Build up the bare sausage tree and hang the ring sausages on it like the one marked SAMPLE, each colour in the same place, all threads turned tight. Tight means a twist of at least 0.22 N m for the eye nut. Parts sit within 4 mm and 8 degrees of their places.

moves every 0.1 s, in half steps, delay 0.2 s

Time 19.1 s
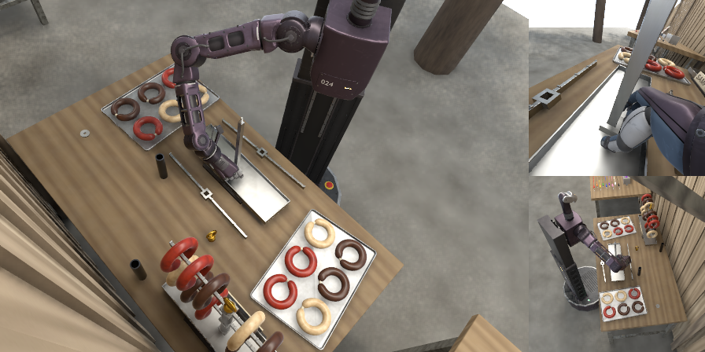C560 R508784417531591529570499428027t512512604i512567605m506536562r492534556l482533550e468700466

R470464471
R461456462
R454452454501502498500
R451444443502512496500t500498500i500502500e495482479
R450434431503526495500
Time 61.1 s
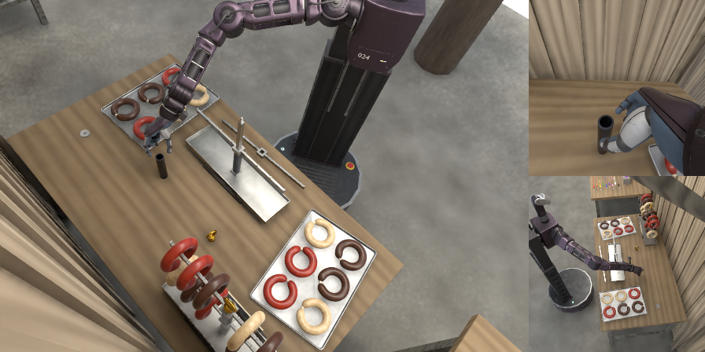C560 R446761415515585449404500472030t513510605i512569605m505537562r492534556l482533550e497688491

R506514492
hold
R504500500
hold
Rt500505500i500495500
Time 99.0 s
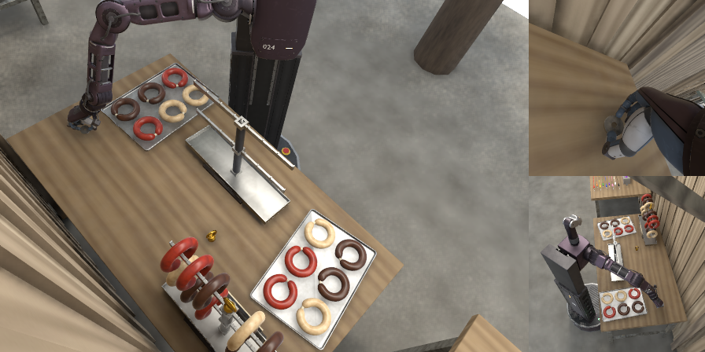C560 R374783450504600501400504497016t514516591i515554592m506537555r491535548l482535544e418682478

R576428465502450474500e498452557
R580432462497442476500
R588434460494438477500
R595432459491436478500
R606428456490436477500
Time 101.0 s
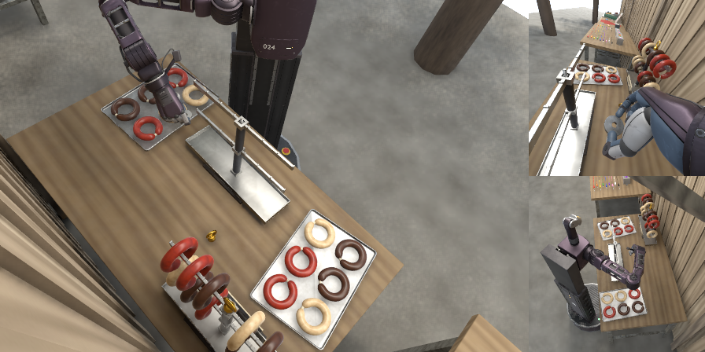C560 R470715417536591520537506407016t513516591i515554592m506537555r491536548l482535544e416667489

R596460498480438499500
R589466501479438501500
R581476504480436503500
R572484504482438509500e531514410
R567502505485450517500
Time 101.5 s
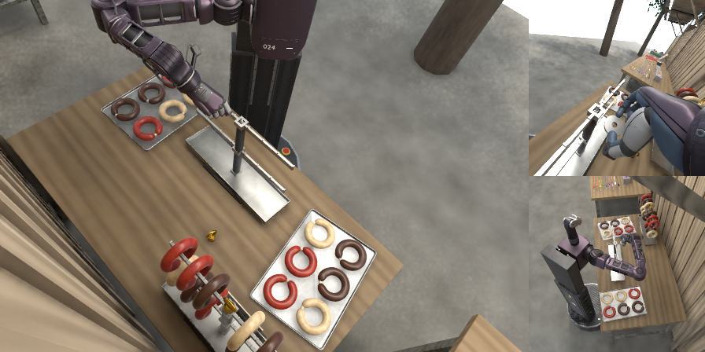C560 R496703416525595520582490443016t513516591i515554592m506537555r491536548l482535544e419674468

R560516506486464522500
R542520506490482520500
R522514505494494512500
R507508504496500507500
hold
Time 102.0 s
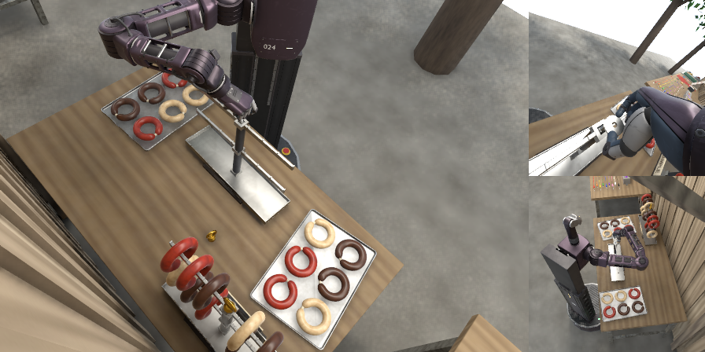C560 R508705417506599515596498473016t513516591i515554592m506537555r491536548l482535544e427677449

R502500501
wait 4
R504500502
hold
hold
hold
R504504502504498500500
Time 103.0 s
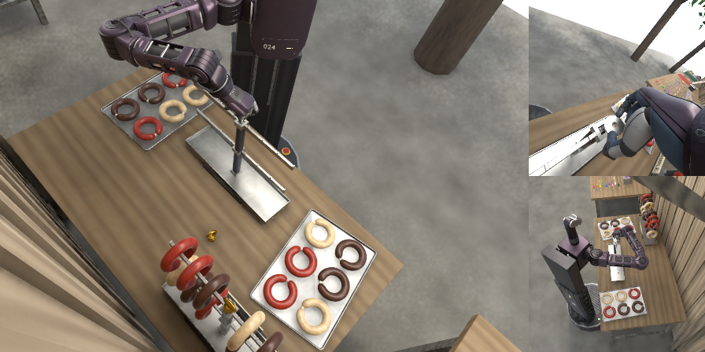C560 R508706417504599514596500472016t513516591i515554592m506537555r491536548l482535544e428677447

R505508503508498497500
R509516505513498497500
R510522503514498498500
R509524505512498499500
R506522501507498499500
R504518502
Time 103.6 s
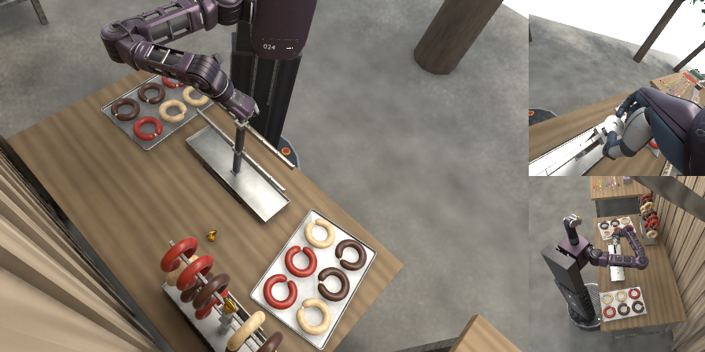C560 R509708418505598521597501474016t513516591i515554592m506537555r491536548l482535544e429679446

R502514501
R502510501
R502508501
hold
hold
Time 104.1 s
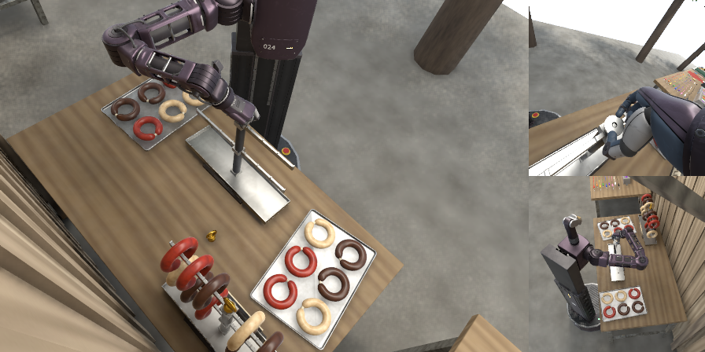C560 R510713418505597524597501475016t513516591i515554592m506537555r491536548l482535544e429681446

hold
R504504502
R504508502
R502512501
R502512501t499501499i501496498
Rt500501500i500499500
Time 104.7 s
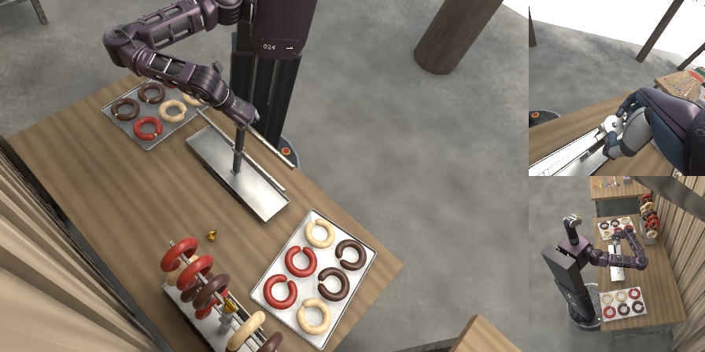C560 R510714418505597524597501475016t513516591i515554592m506537555r491536548l482535544e429681446

Rt500499500i500501500
Rt500497500i500504500
Rt499494500i499506500
R502500501i499511499m500500503r500499503l500500501
Rt500499500m500500505l501498503
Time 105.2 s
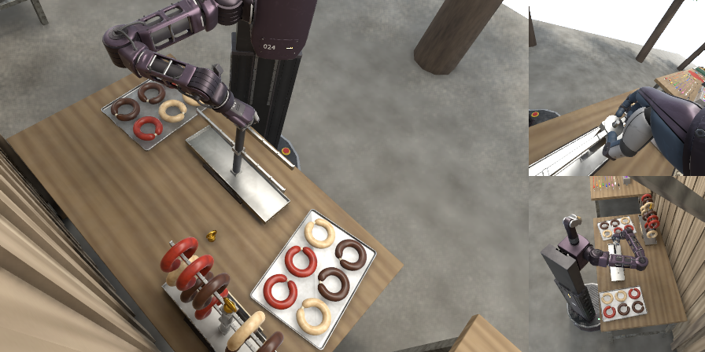C560 R510716418505597524597501475018t513515591i515555592m506537555r491536548l482535544e429682446

Rm500500505l500499503
Rt501502500i499502500m500500504r500498503
R502498501m500500503r500498503l500500501
R502492501l500500501
R502480501r500500502l500500501
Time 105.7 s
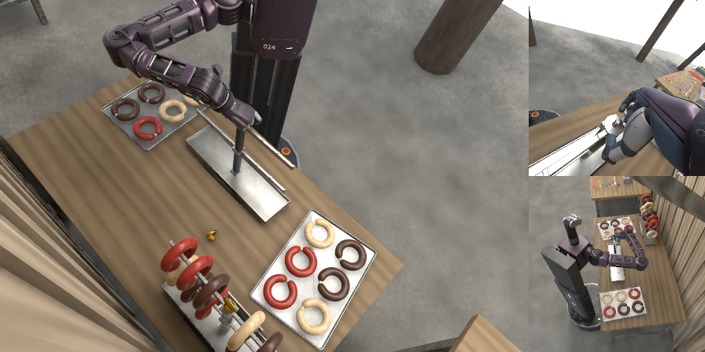C560 R510716418505597524597501475026t513512591i514566591m505537560r492534551l482534547e429682446

R504466502l500500501
R504454502l500500501
R503448504r500501501l500500501
R502458501
R502476501l501499502
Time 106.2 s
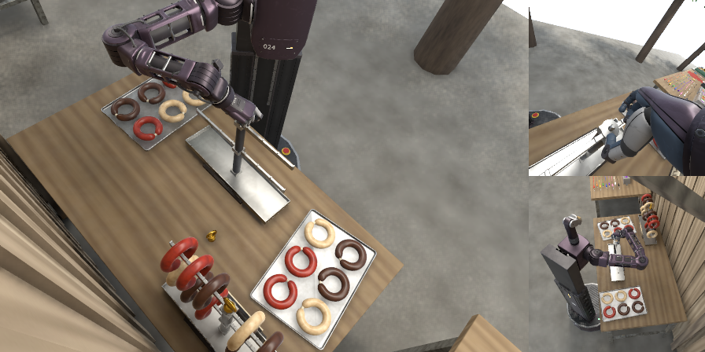C560 R510711418505597524597501475026t513513591i513566591m505537562r492533554l482534548e430680445

R502490501
R502496501l501500501
hold
hold
hold
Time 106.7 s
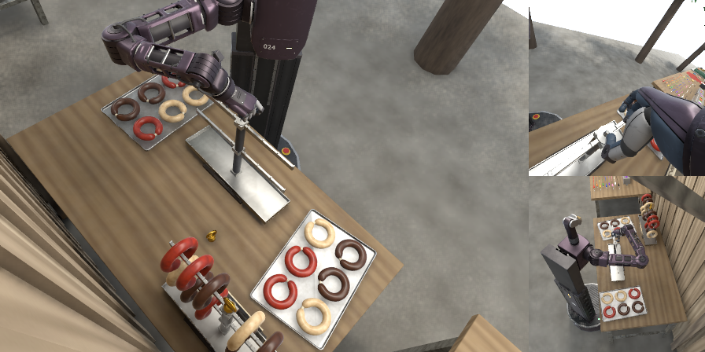C560 R510704418505597524597501475026t513513591i513566591m505537562r492534555l482533550e430678445

Ri500500502m500500501l500499500
Rt501497506i501505508m499501510
Rt502489512i502514513m499510528
Rt501481512i505520510m499535539
Rt500481507i505513505m501546532
Rt499487501i502508500m501542515
Rt498494499i503503499m501523502
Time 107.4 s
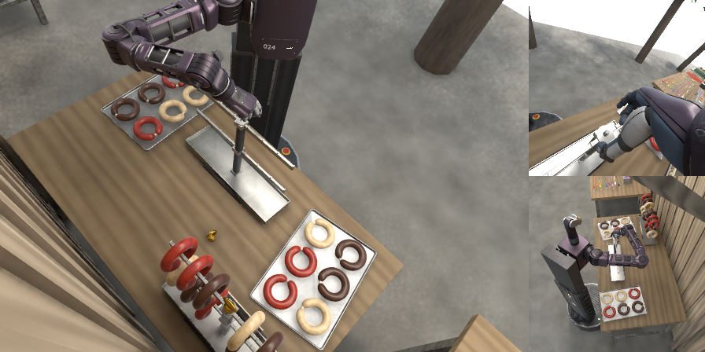C560 R510704418505597524597501475059t515499604i516585605m504556598r492534555l482532550e430678444

Rm500510499
hold
R502500501500502500500t500512501i501489500m500488500
R503500499503504499500t500512501m500488500
R505500496511512497500t500514501i500490500m500488500
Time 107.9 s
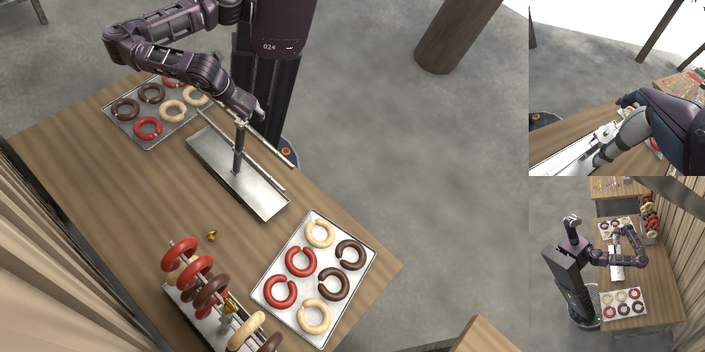C560 R510704418505597524597501475080t513490603i520586605m505589605r492534555l482532550e430678444

R509498491520526492500t500502500i500502500m500499500
R516496481531540489500t500508500i500498500m500496500r500500499l500501499e495498504
R524494472535548489500t500502500i500499500m500499500r500500501l500501500
R533494458539550491500t500507500i500496500m500496500r500500499l500500499
R544494450540550496500t500500499i500497500r500500501l500500501
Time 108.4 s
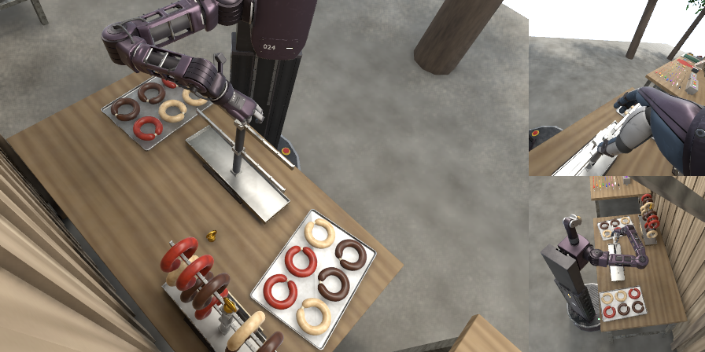C560 R512704416516592536590501457058t513505605i520576606m505575605r492534555l482533549e430678445

R552494439541550499500t500503500i500499500r500500499l500499500
R556496430541550503500t500498500i500499500r500500501l500500501
R558500422541550508500
R556506417538550513500
R548518412536550518500
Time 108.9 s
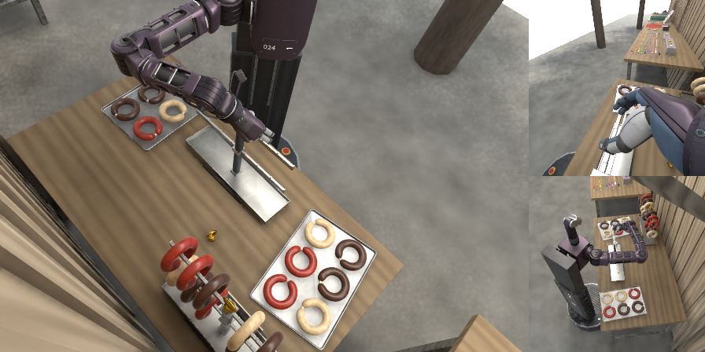C560 R522702404535578552569517429052t513508604i520573606m505573605r492534555l482533550e437678436

R536532408533550524500e570482446
R517550410528550528500e566486455
R496566412523550534500e559488463
R473584421517548538500
R455596430510546541500
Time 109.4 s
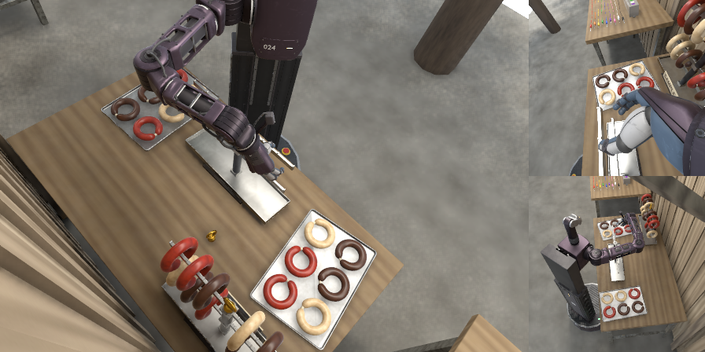C560 R532709381547567557527550418054t513506605i520573606m505573605r492534556l482533550e453676422

R441604440505544543500
R428608452499544542500
R421610462494542542500
R417610469489542544500e504522502
R419608474484542544500e506522501
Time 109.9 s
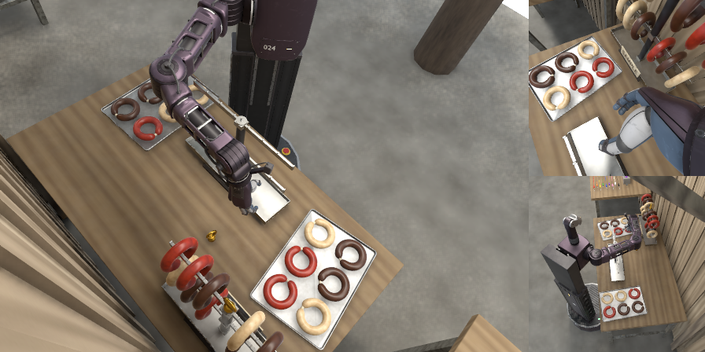C560 R519733365543578545479557421054t513506605i520573606m505573605r492534556l482533550e462678417

R421604479480542544500e509526500
R427596485474544541500
R436586489471544539500
R449574494467540537500
R462562499464534535500
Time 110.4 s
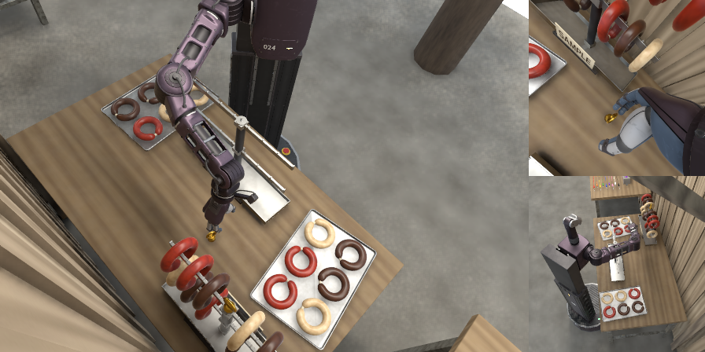C560 R500758358526595520436532430054t513506605i520573606m505573605r492534556l482533550e464684417

R479544502468522526500
R492524503478512516500
R496510503489504508500
hold
R501500503499500502500
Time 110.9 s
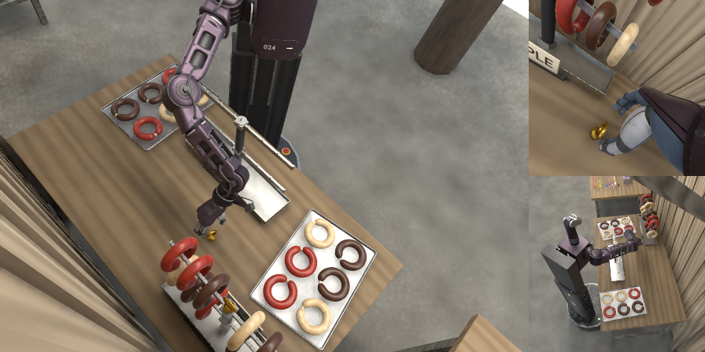C560 R492769357507600494419502441054t513506605i520573606m505573605r492534556l482533550e468692417

hold
hold
R501506503
R499516502
R499534502
R502548501e521526502
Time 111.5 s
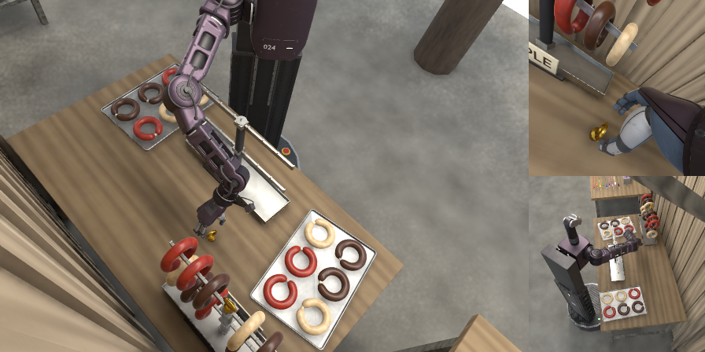C560 R492770357505600493419500441054t513506605i520573606m505573605r492534556l482533550e469692417

R502556501499500502500
R502556501
R501550503
R501542503
R501530503
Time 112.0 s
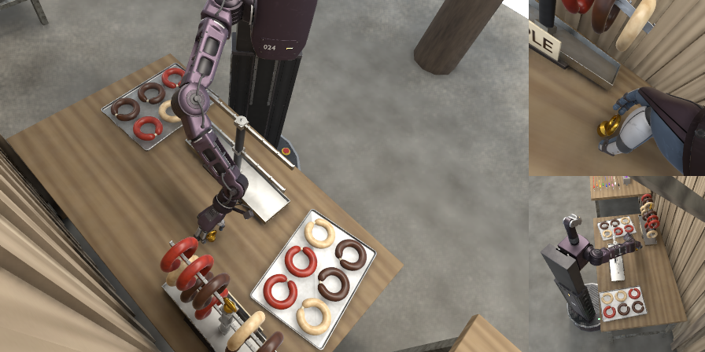C560 R492782357505600493419500441054t513506605i520573606m505573605r492534556l482533550e474699418

R502520501
hold
R502502501
hold
Rt500505500i500497500m500495500
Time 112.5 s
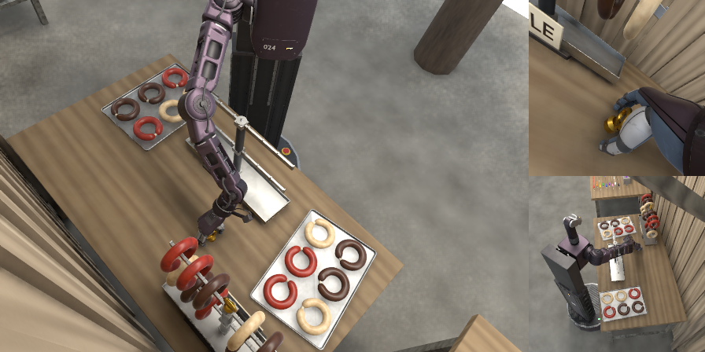C560 R492788357505600493419500441054t513506605i520573606m505573605r492534556l482533550e478704419

hold
Ri500497500m500495500
Rt500504500i500496500m500495500
Rt500504500i500496500m500495500
Rt500504500i500495500m500495500
Rt500504500i500494500m500495500
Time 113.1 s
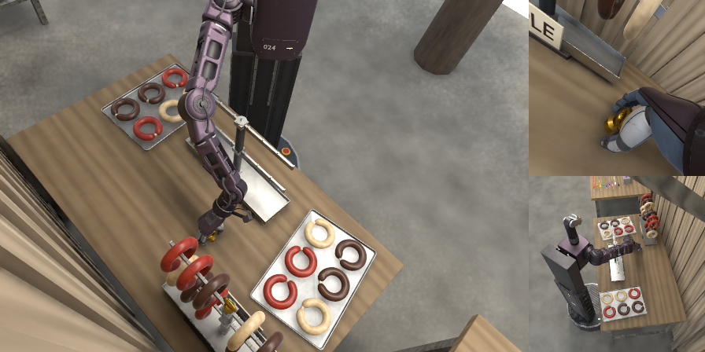C560 R492788357505600493419500441042t513512605i520568606m505566605r492534556l482533550e478704419

Rt500504500i500494500m500495500
Rt500504500i500494500m500495500
Rt500504500i500493500m500495500
Rt500504500i500493500m500495500
Rt500505500i500493500m500495500
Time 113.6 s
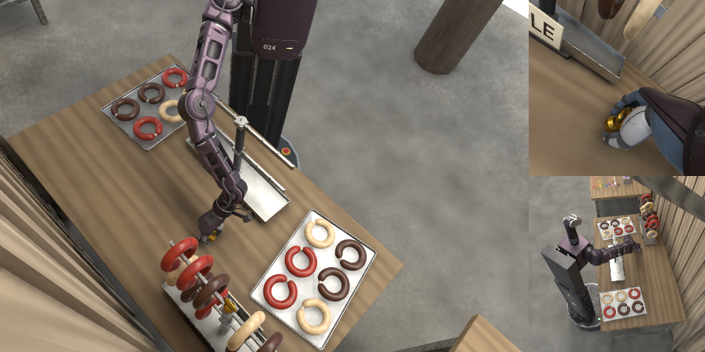C560 R492788357505600493419500441028t513518605i520560606m505558605r492534556l482533550e478704419

Rt499505500i500493500m500494500
Rt499500500m500499500
Rt500506499i499497499m500498499r500500499l501500499
Rt501512497i499495498m500496498r500500498l501500498
Rt502514496m500495497r500500497
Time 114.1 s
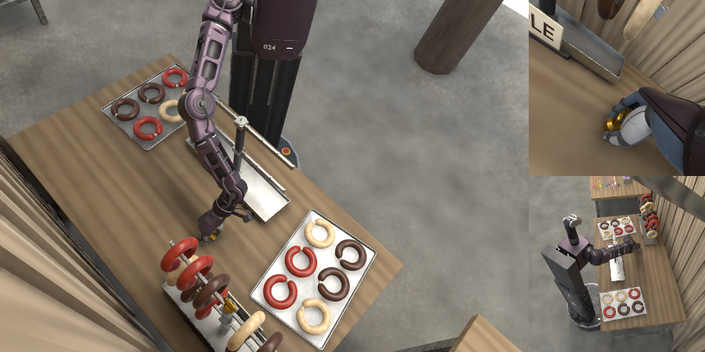C560 R492788357505600493419500441021t512519605i520552606m505554606r492534556l482533550e478704419

Rt502511497m500496498l501500498
Rt501509498i499495498r500500498l500500498
Rm500495498r500500498l500500498
Rr500500498l500500498
hold
Rr500500498l500500498
hold
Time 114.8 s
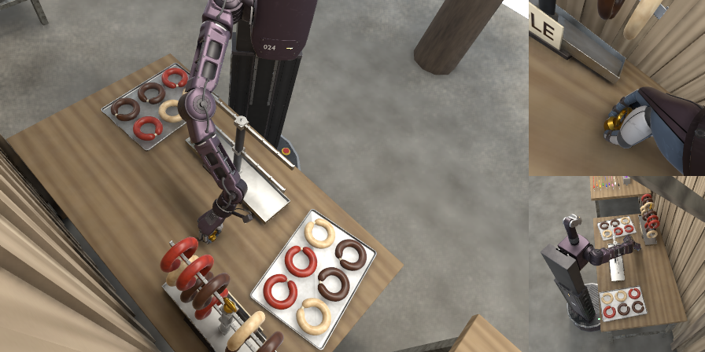C560 R492788357505600493419500441019t513522604i520552605m505554605r492533551l482533546e478704419

hold
Rr500501498l500501498
R501496503
hold
hold
Rt502510498r500501499l500501500
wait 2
R502494501
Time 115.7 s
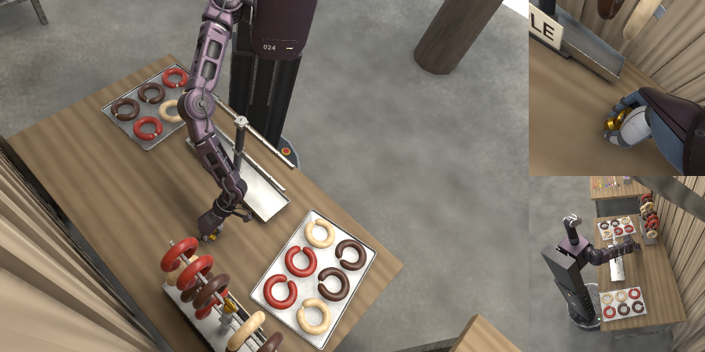C560 R492788357505600493419500441019t513522604i520552605m505554605r492534548l482534543e477704419

R502488501t501509498r499501499
R502468501498498499500
R501448503498496499500
R501430503493486496500e446446495
R504426502487476491500t501511497i499494498
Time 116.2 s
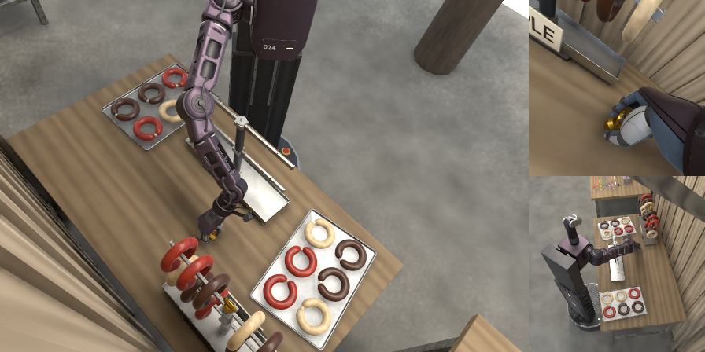C560 R492786357505600493419500441019t514522604i520553606m505554605r491536547l482535543e476703419

R508420502480462485500t501512497i499493498m500494498
R514414503475452483500t501513497
R521400502472446481500e415446530
R529388501471444483500e422444534
R535376502472446485500m499493497e433442533
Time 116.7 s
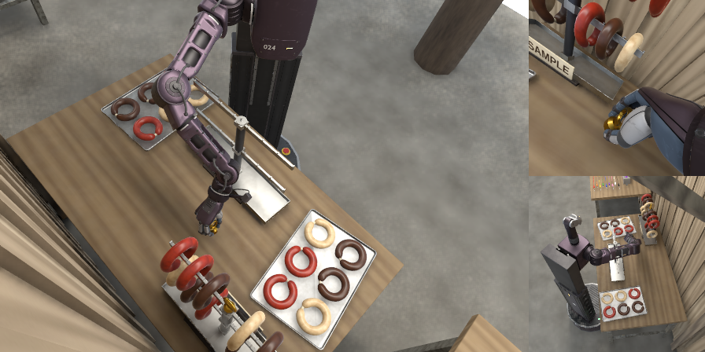C560 R493768356516597483435498424018t514522604i521552606m506554605r491536547l482535543e459690421

R540370505474450489500e446442531
R543364509478454491500
R544362511480460494500
R544360516484464496500e475432523
R543362522487470500500e484428519
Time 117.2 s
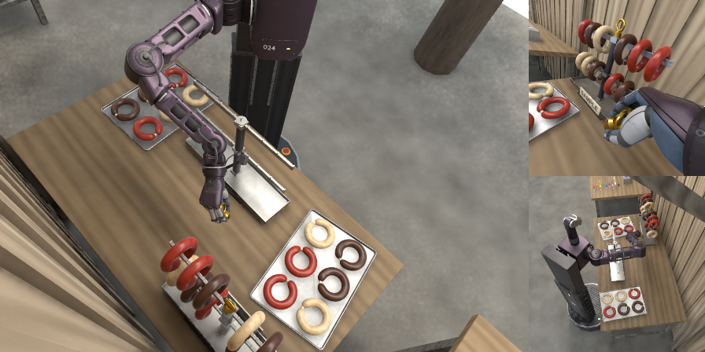C560 R502739357535590474471484406018t513522604i521552606m505553605r491536547l482535543e444677428

R542364528491474504500e491420518
R542362533495476506500e497414519
R540364536497480510500e505406521
R540364541501482512500
R538370544505484516500
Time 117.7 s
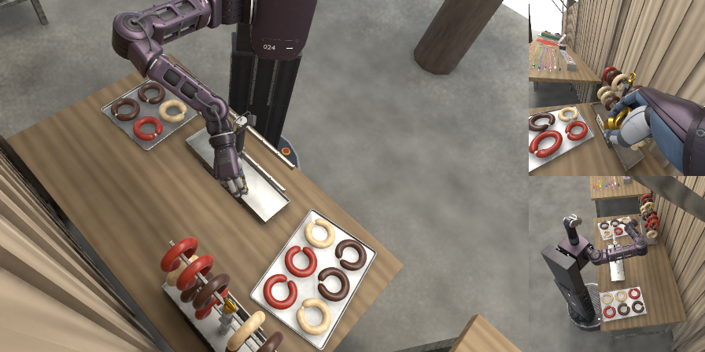C560 R512707361541587474495474404018t513522604i521552606m505553605r491536547l482535543e441659433

R534380542511486519500
R529400535516490522500
R524422528520492522500
R517452520518496518500e534454504
R510476512511498510500e519474503
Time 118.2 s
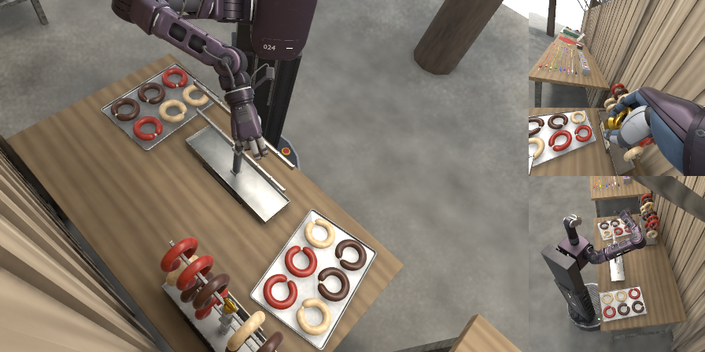C560 R519678371532593483510479403018t513522604i521552606m505553605r491536547l482535543e446638438

Re508488502
hold
hold
hold
hold
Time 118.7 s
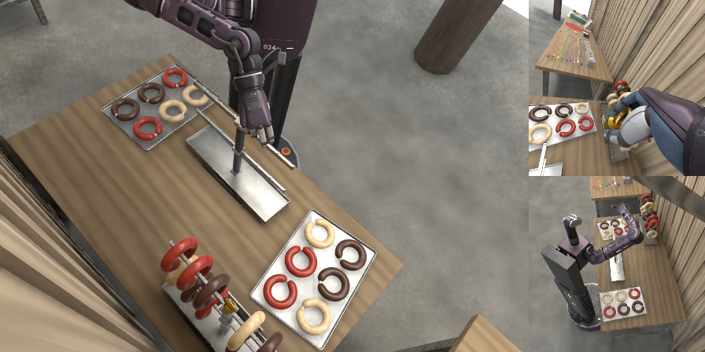C560 R521671373525597492513488402018t513522604i521552606m505553605r491536547l482535543e450631438

R504498502
R504498502
R504500502
R504500502
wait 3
B500502496
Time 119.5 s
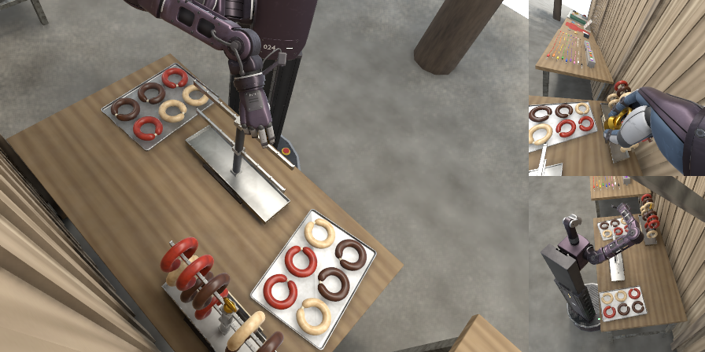C560 R521672373525597492513488402018t513522604i521552606m505553605r491536547l482535543e451631438

B501507489
B501512481
B501516473
B502520465
B503525458
B504529451
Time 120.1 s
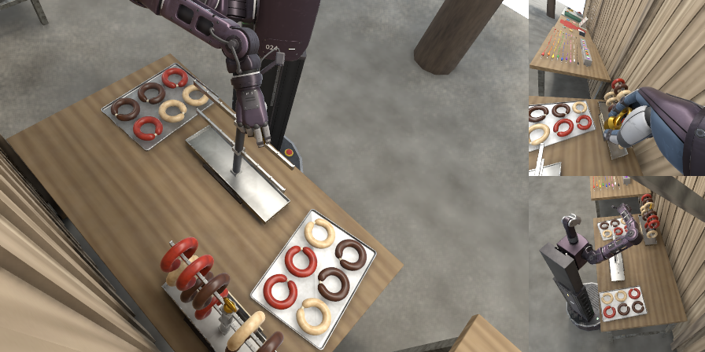C560 R519672374524597491508488401018t513522604i521552606m505553605r491536547l482535543e452631442

B504533444
B505537438
B505540433
B506542429
B506545423
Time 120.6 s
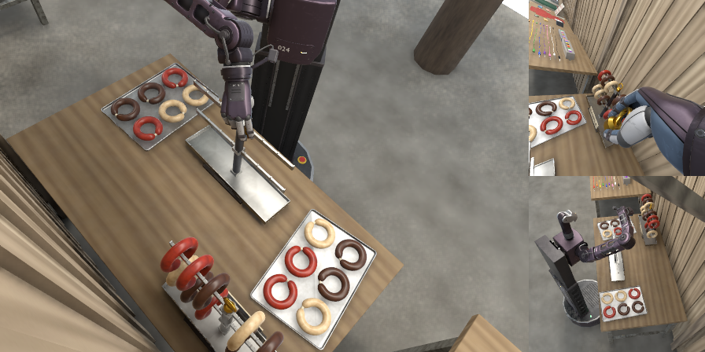C560 R510672377522597486490488401018t513522604i521552606m505553605r491536547l482535543e457631456

B507547420
B507548418
B508550416
B508551414
Rt500513496i498492497m500494498 B508551414
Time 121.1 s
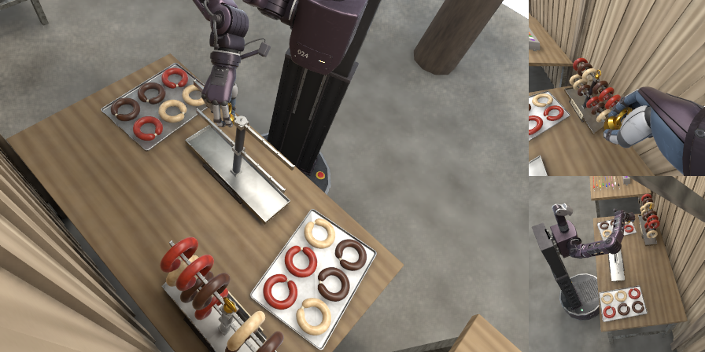C560 R498671385518597481463488408018t513522604i521552606m505553605r491536547l482535543e469631476

B508550414
B508550415
B507549417
B507548418
B507546421
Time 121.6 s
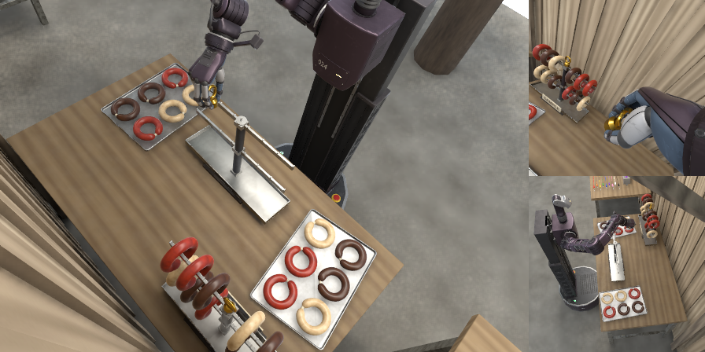C560 R489671397511597476436488424018t512522604i520552605m505554605r491536547l482535543e489631493

Rt503513496i499494498 B506544425
B505541431
B505538435
B505535440
B504532446
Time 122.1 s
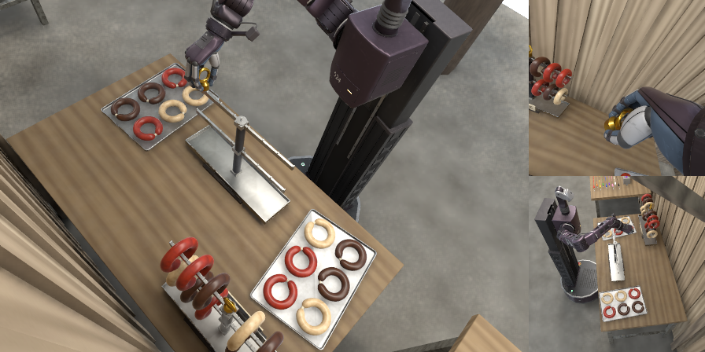C560 R483672410504597474418488445018t513522604i520552605m505554605r491536547l482535543e510631502

B503527454
B503523461
B502519468
B501514476
B501509484
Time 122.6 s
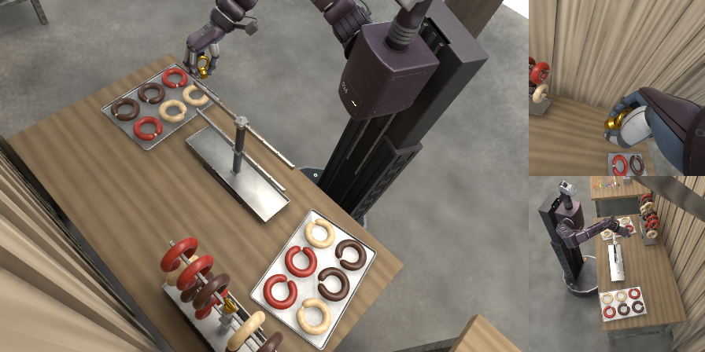C560 R482672419499597474409488461018t513522604i520552605m505554605r491536547l482535543e525631505

B501505492
hold
hold
hold
hold
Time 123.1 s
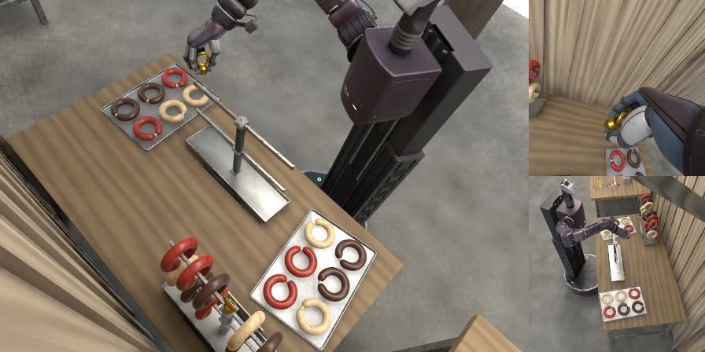C560 R481672422497597474407488466018t513522604i520552605m505554605r491536547l482535543e529631505

hold
hold
hold
R505500496503502499500
R511502492504504497500
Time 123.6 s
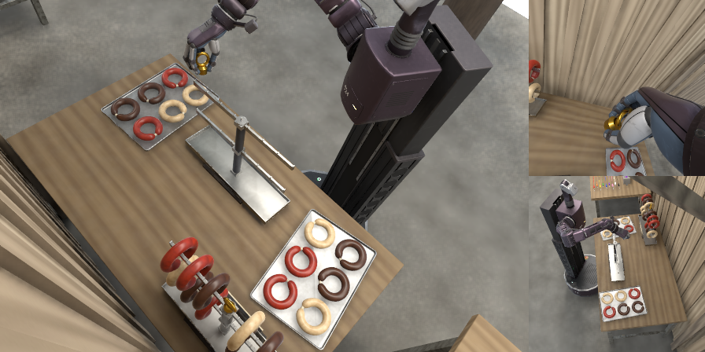C560 R481672422497597474407488466018t513522604i520552605m505554605r491536547l482535543e529631505

R530512477511510492500
R551526463517512489500
R572548456522512489500
R585568463518506491500
R588586482513500496500e495492466
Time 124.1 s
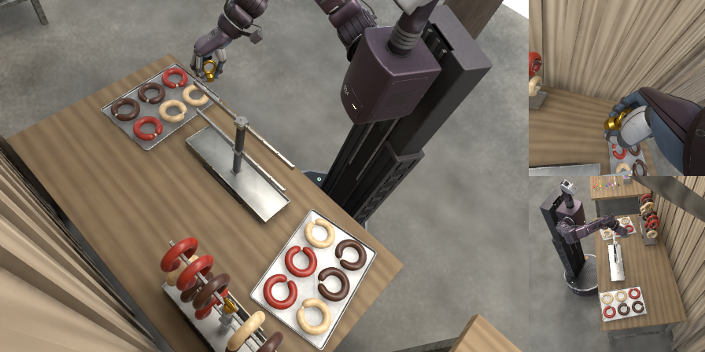C560 R488675418502598482404496471018t513522604i520552605m505554605r491536547l482535543e529628499

R582596502510492498500e490504484
R569596515506486501500e486518497
R555588515504482502500t501512497m500493497e480528503
R535562511501486503500
R518534505502490501500
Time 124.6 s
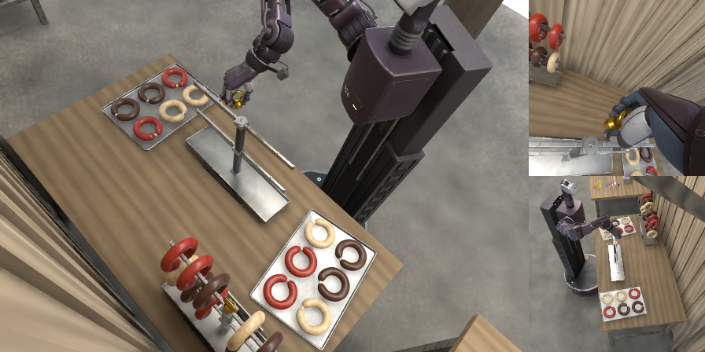C560 R506696416504600491406501467018t513522604i520552605m505554605r491536547l482535543e527627492

hold
hold
hold
hold
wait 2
R500498500
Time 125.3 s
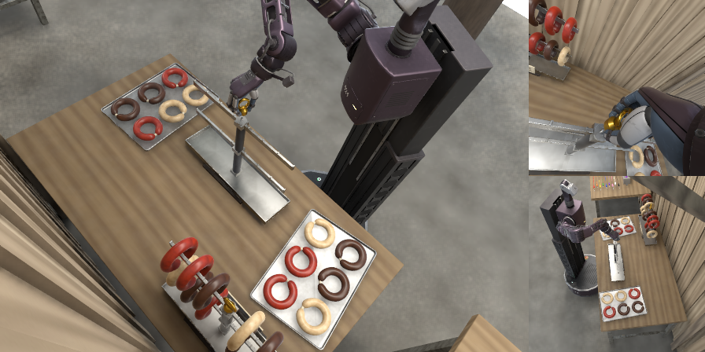C560 R509703417504600492408500462018t513522604i520552605m505553605r491536547l482535543e524631492

hold
hold
R503500499
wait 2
R504506497
R504512497499498502500
R502522496
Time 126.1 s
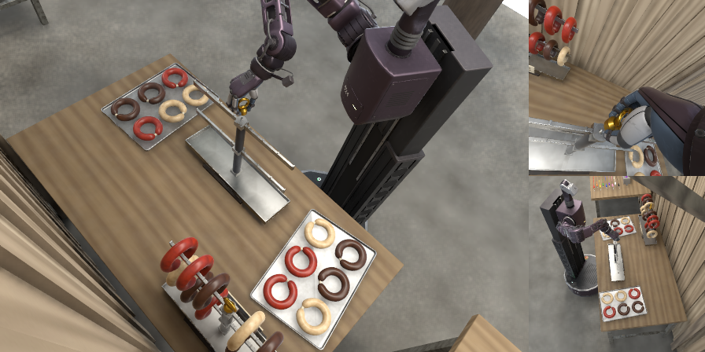C560 R509703418504600492408500462018t513522604i520552605m505553605r491536547l482535543e524631492

R501526498500498500500
R501524498
R502520496
R504516497
R503514499
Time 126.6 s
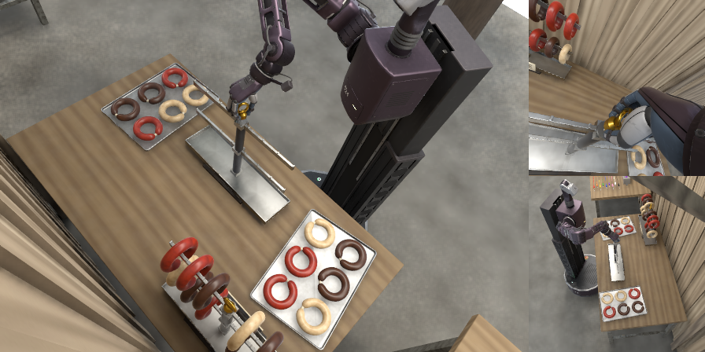C560 R509708418504600492408500461018t513522604i520552605m505553605r491536547l482535543e522634492

R503510499
R501506498
hold
R503502499
hold
